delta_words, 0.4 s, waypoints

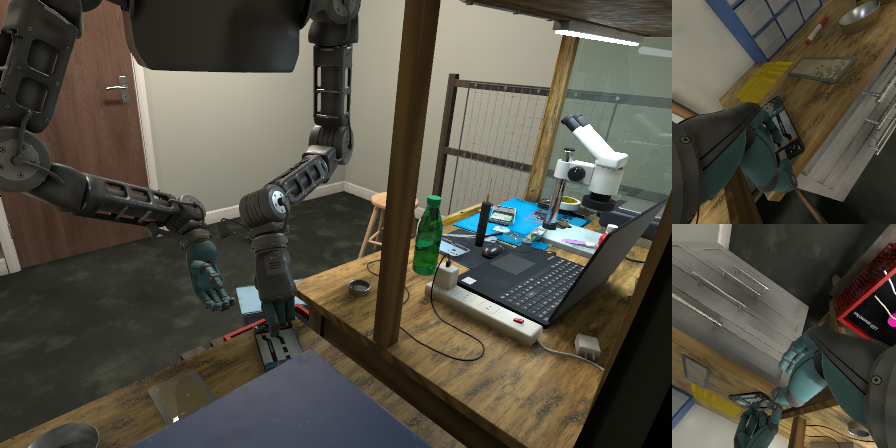R -216 461 711, 64 0 -77, 0 100 0, 31, tips 15 24 125, 21 69 125, 4 69 125, -12 70 122. L -100 471 625, 0 100 0, -34 0 94, 17, tips 17 -25 106, 17 -70 107, 6 -44 74, -10 -40 66. Base. Camera 516, 2 39 92, 100 -4 0

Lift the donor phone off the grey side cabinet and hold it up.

R right 7 down 5 near 5 tipaway 0 open 1t500500500i500500500m500500500r500500500 L left 1 down 5 near 1 tipaway 0 open 1t500500500i500501500m500500500r500500499 B500500500
